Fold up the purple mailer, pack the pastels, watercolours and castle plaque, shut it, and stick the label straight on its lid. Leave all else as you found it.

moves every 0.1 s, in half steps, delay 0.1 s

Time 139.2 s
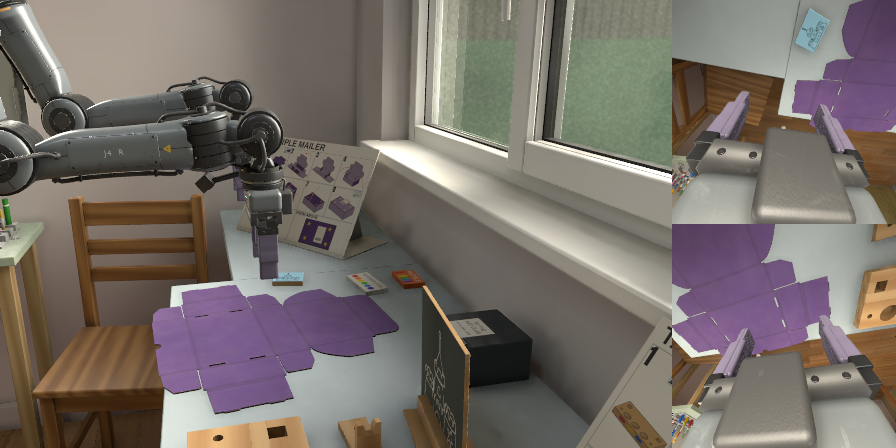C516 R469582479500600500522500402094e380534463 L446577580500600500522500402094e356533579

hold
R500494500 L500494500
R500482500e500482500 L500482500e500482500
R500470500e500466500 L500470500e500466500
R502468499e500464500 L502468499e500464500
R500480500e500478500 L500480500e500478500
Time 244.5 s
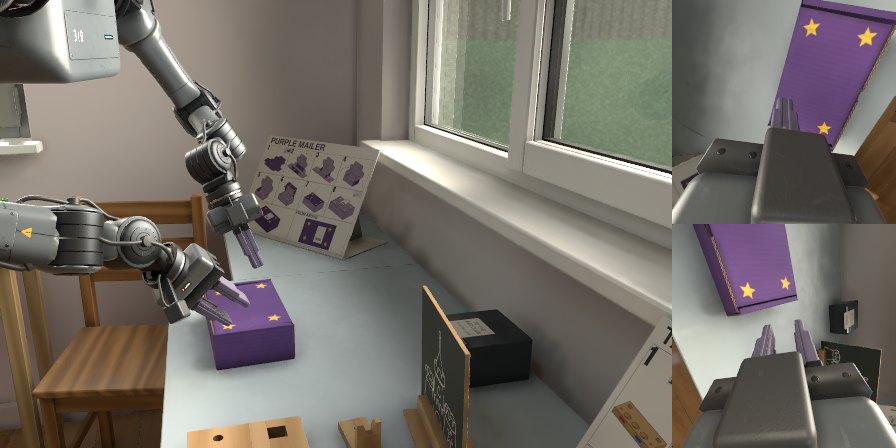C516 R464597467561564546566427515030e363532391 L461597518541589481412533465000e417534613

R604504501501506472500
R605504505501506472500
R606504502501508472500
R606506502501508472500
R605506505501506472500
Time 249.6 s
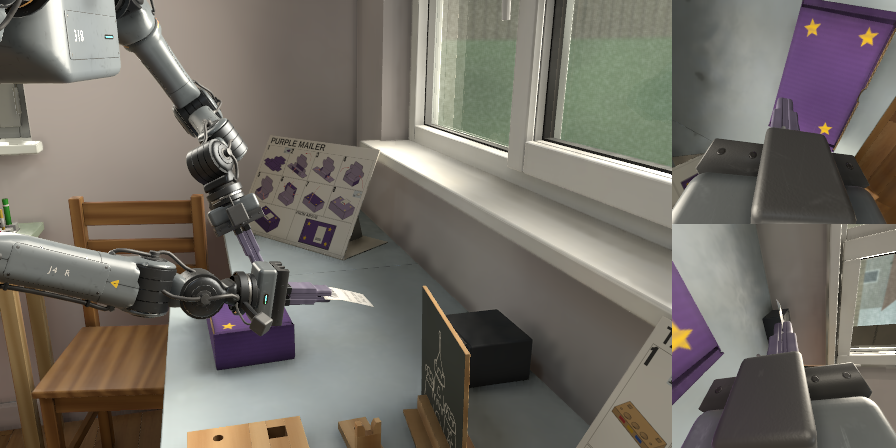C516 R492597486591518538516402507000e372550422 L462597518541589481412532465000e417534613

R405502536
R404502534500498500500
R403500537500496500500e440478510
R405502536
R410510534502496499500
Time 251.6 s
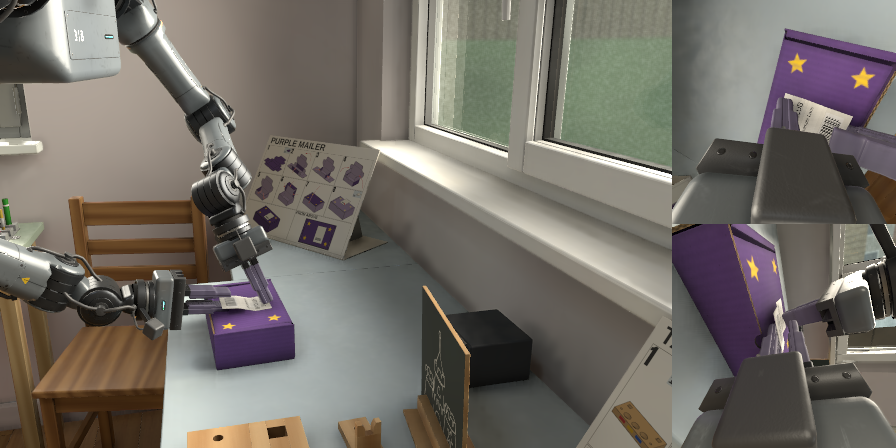C516 R449606502591517539516401506016e349543429 L466609504541589481412533465000e427538600

hold
hold
R496500499
R480500492
R461498484 L498508501
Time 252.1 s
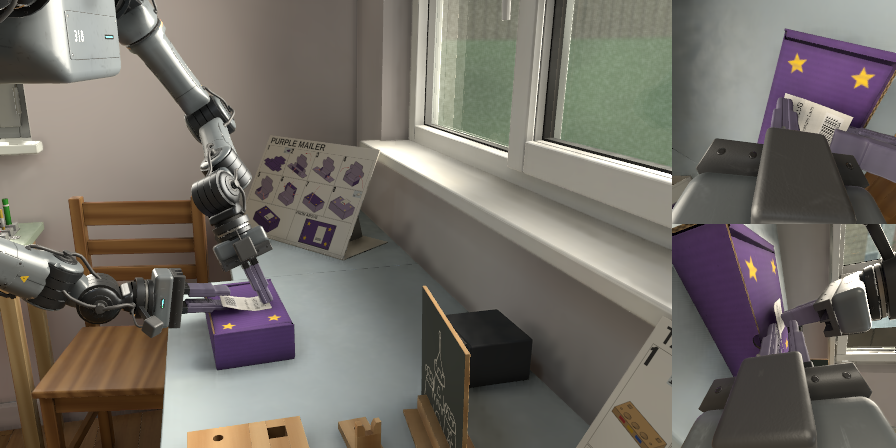C516 R448606502591517539516402507016e347542428 L466609504541589481412533465000e427538600

R446494476 L493492498
R444488472500500500540 L484476497
R464480463500500500540 L468480492
R490470453500500500540 L459498491
R505466446500500500540 L472518491
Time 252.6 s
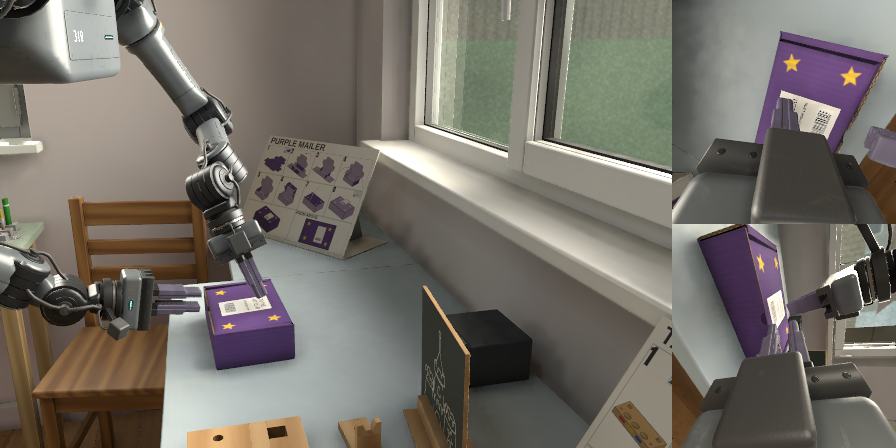C516 R437602494590518539516402507027e340535419 L461606503541589481412532465000e425538600

R505466446 L492526494
R504466448 L493502498
R502466449 L482476498
R502468449 L465480491
R502470451 L458498487
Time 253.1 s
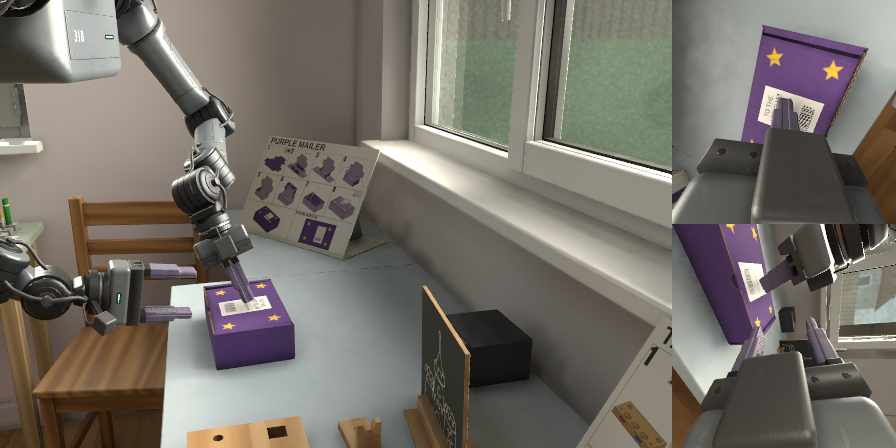C516 R438593479590518539517402507060e339527406 L456606501541589481412532465000e426538599

R502480470 L472520491
L491526499
L501494504
L499456504500500500540
L496448520500500500540
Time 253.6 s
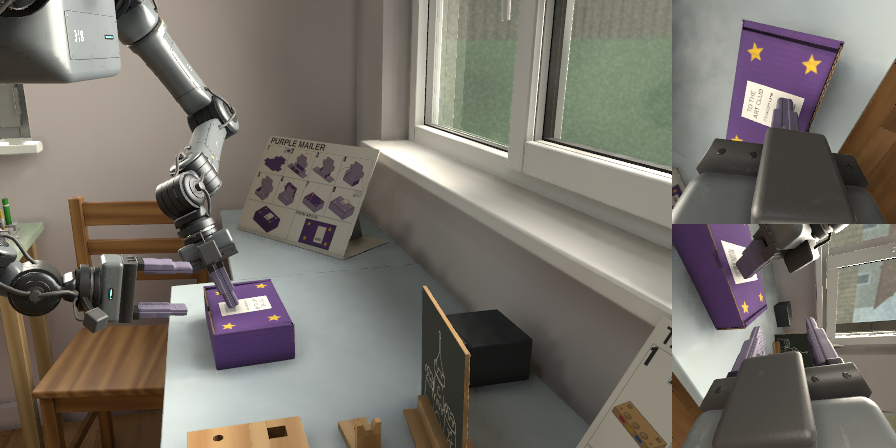C516 R438589474590518539517402507060e338525403 L451608500541589481412533465000e428537598

L494458540500500500540
L496464550500500500540
L496464550500500500540
L495464548500500500540
L495464548500500500535
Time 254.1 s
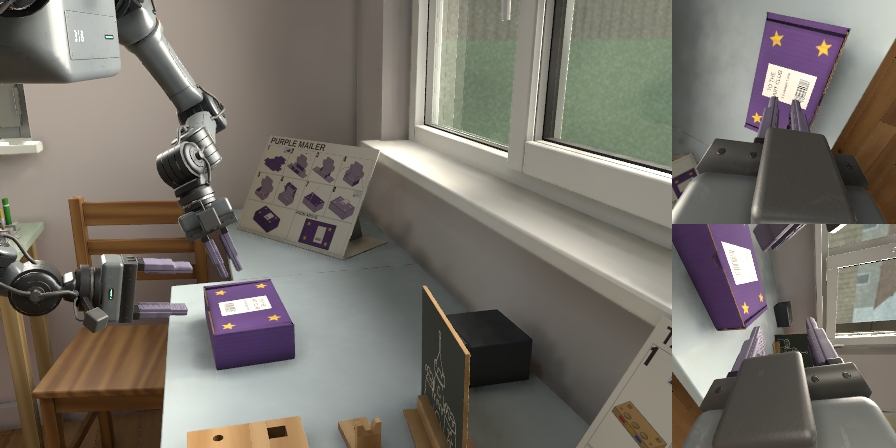C516 R438589474590518539516402507060e338525403 L450595511541589481412532465032e416536612

L496464550
L494468546
L497480528
hold
hold
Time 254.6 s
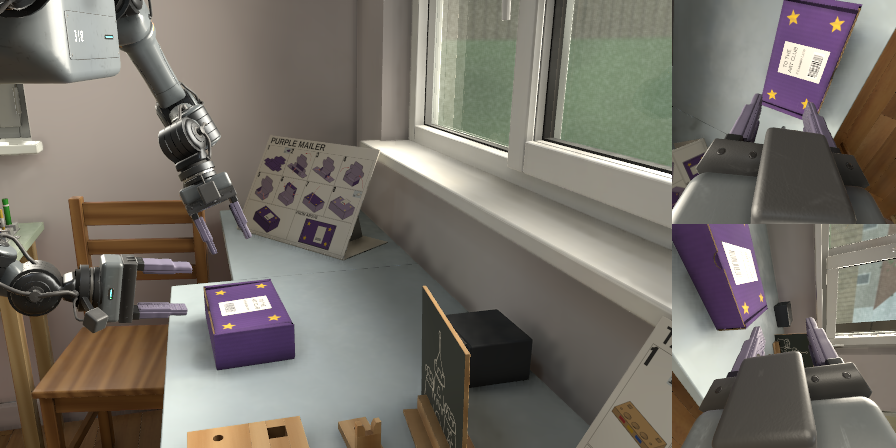C516 R438589474590518539517402507060e338525403 L448587522541589480412532465060e404535618

hold
R500500500
hold
hold
hold
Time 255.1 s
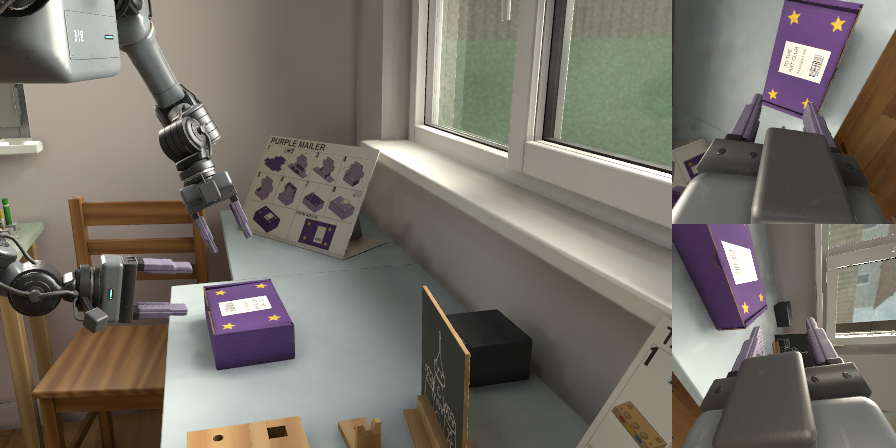C516 R438589474590518539516402507060e338525403 L449587521541589481412532465060e405535618

hold
hold
hold
hold
hold
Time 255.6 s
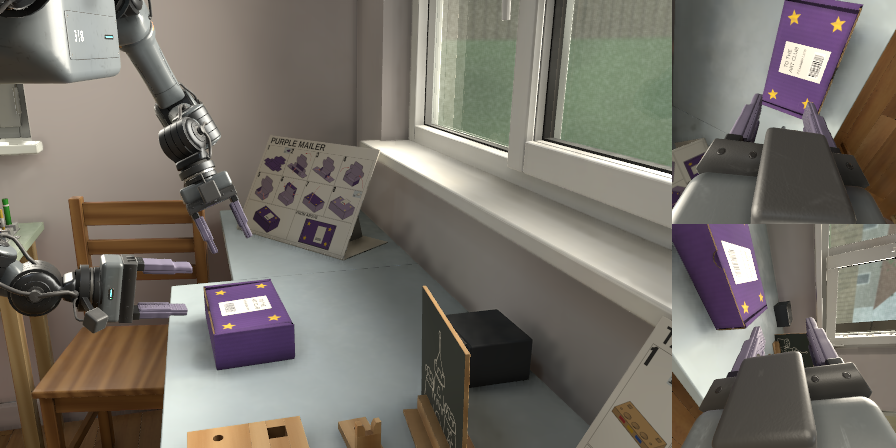C516 R438589474590518539516402507060e338525403 L449587521541589481412532465060e405535618

done
